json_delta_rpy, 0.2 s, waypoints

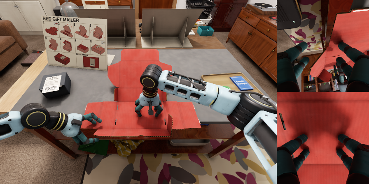R 458 -45 797, 0 0 -100, -1 100 0, 61, tips 19 -39 131, 19 38 131, -19 39 131, -19 -39 131. L 359 188 800, 15 -58 -80, 98 0 18, 62, tips 19 39 131, 19 -39 131, -19 -39 132, -19 39 131. Base. Head 0 49. Camera 128 2 1311, 66 0 -75, 0 -100 0

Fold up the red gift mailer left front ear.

{"right": {"position": {"x": -0.2, "y": -1.1, "z": -10.4}, "rotation": {"roll": -0.1, "pitch": -0.2, "yaw": 0.0}, "grip": 0.64, "thumb": {"thumb_x": 0.1, "thumb_y": -2.5, "thumb_z": 0.0}, "index": {"index_x": 0.0, "index_y": 7.4, "index_z": 0.4}, "middle": {"middle_x": 0.0, "middle_y": -0.9, "middle_z": 0.1}, "ring": {"ring_x": 0.0, "ring_y": 0.1, "ring_z": 0.2}}, "left": {"position": {"x": 1.6, "y": -5.3, "z": 0.0}, "rotation": {"roll": 0.0, "pitch": 0.0, "yaw": 0.1}, "thumb": {"thumb_x": 0.0, "thumb_y": 0.6, "thumb_z": 0.0}, "index": {"index_x": 0.0, "index_y": -0.8, "index_z": 0.4}, "middle": {"middle_x": 0.0, "middle_y": 0.2, "middle_z": 0.0}, "ring": {"ring_x": 0.0, "ring_y": 0.4, "ring_z": 0.0}}, "base": {"forward": 0.1, "left": 0.0, "turn_left": 0.0}}
